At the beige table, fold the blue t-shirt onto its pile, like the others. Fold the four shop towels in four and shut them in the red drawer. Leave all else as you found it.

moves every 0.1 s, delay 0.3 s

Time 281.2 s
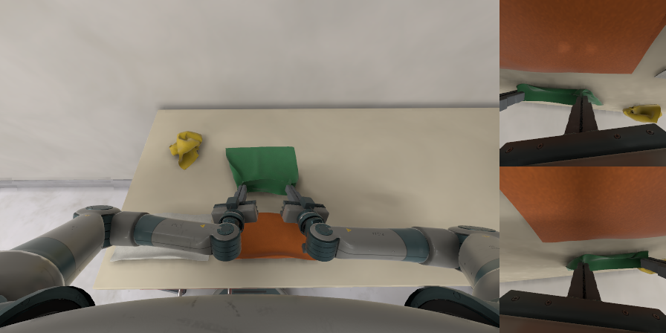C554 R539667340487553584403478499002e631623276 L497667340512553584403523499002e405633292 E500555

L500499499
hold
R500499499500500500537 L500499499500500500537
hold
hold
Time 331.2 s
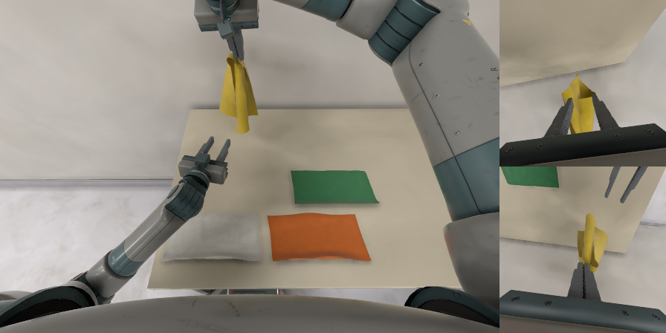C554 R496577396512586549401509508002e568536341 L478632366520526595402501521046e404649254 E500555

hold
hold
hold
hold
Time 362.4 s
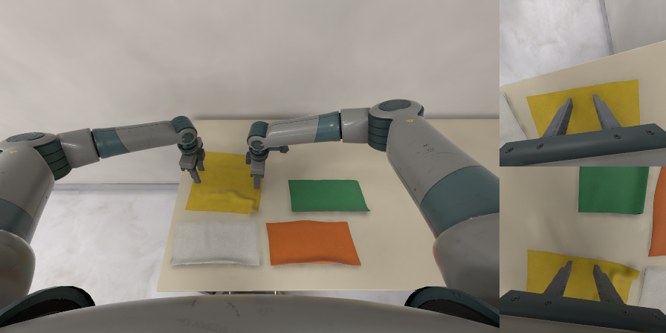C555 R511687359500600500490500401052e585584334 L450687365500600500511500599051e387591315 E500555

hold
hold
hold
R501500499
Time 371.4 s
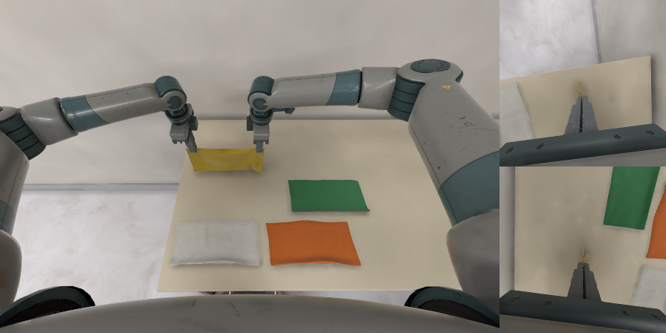C555 R512654374500599511500511401002e589564338 L450654374500599510500490599002e381576317 E500555

R501521478516500500500 L501520477516500500500
R500520470516499501500e505516496 L501519469516500500500
R500518464515500501500e501519496 L501518464515500500500
R500518461514500501500e500524495 L502518462515500499500
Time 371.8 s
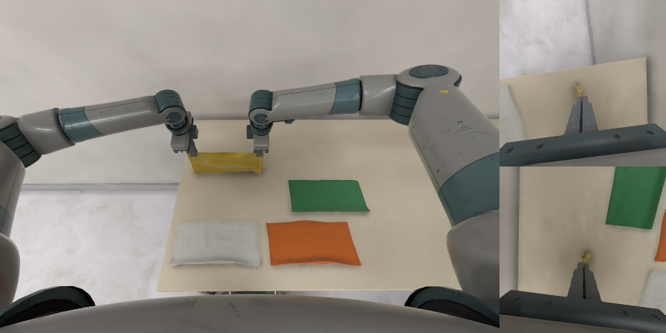C555 R512659372500598521500521402002e590567337 L449659372499598521499479598002e378580313 E500555

R500519461514500500500 L501519462515500500500
R500520462515500500500 L501520462515501500500
R500520463516500500500 L501520463516500500500
R500521463516500500500 L501521463516500500500
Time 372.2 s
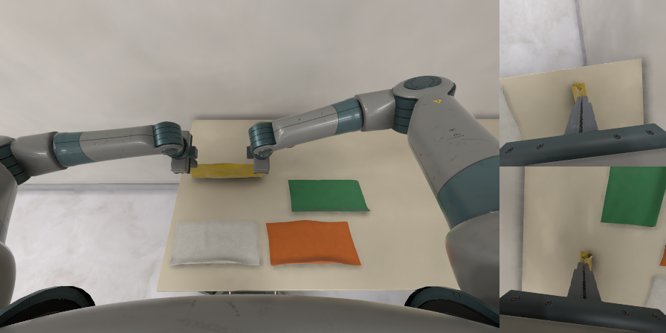C555 R512665363500593537500537407002e592572336 L450665362499593537499463593002e373586306 E500555

R500521464516500500500 L502520464515500500500
R500521464514500500500 L501521464514500500500
R500521464513500500500e483539487 L501521465513500500500e499528474
R501522465512500500500e483538486 L501522465512500500500
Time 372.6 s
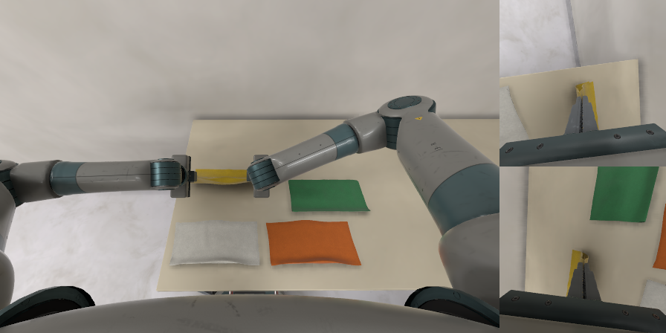C555 R512671351500586551501551414002e590583333 L450671351499586551500449586002e370595298 E500555

R500522466511500500500e483537485 L501522466511500500500
R501521468509500500500e485535485 L502521468509500499500
R500519472508500501500e487530486 L501519471508500500500
R501515478 L501515478
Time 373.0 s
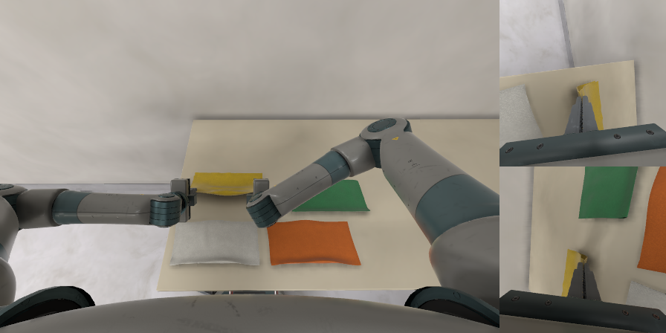C554 R512678341500578563501563422002e585596330 L450678341499578563500437578002e369604289 E500555

R501511484504500500500 L501511483504501500500
R501507490 L501506490
hold
hold
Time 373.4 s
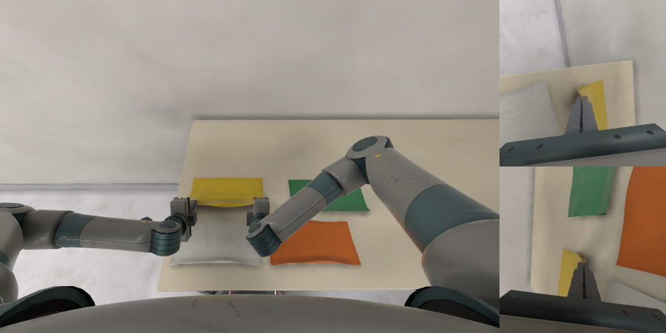C554 R512684333500572569500569428002e580606326 L450685332499572569499431572002e370611283 E500555

hold
hold
R501499499500500501510 L501499499500500500510
R501499499500500501507 L501499499500500500508
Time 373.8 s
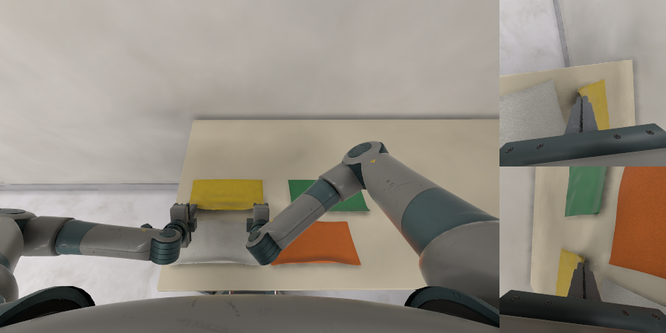C554 R512686330500571571501571429002e579608324 L450686330500571571500429571002e370613281 E500555

hold
hold
hold
hold
R501499499500500500511 L501499499500500500510
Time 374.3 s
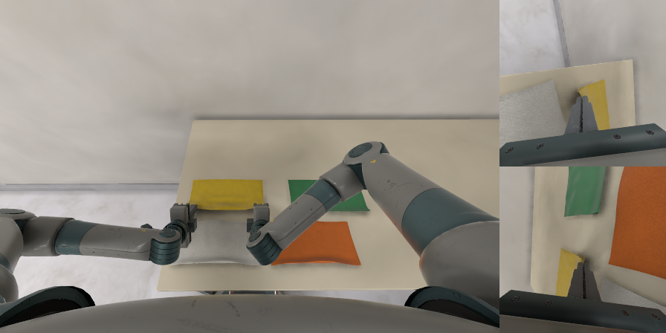C554 R512686330499571571500571429002e580608324 L450686330500571571500429571002e370613281 E500555

hold
hold
hold
R500499498 L501499498
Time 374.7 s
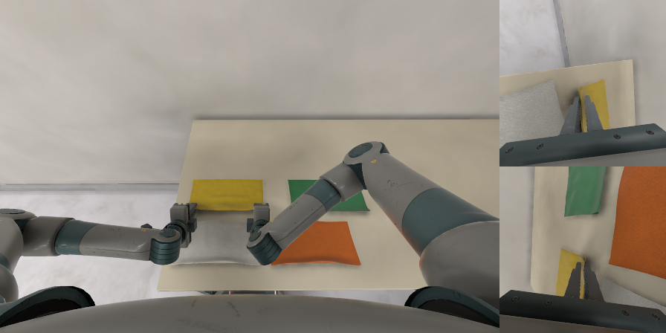C554 R512686330499571571500571429009e580608324 L450686330500571571500429571020e370613281 E500555

R500499492 L500499492
R500499484 L501499485500499501500
R501499476500500500503 L501499477
R501497471499500500500 L501496472499499501500
R501489474493500500500e500500500 L501489474493500500500
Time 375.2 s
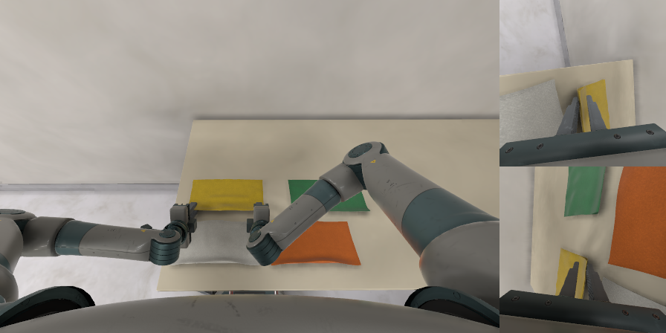C554 R512686329499571570500570429020e579608324 L450686329500571571500429571020e370613280 E500555

R501481480486500500500e508486508 L500481480486500500500
R501472488482500500500e514474514 L501472489482500500500
R501467495482500500500e517468517 L501467495482500500500
R501462501484500500500e516465517 L502462501484500500500
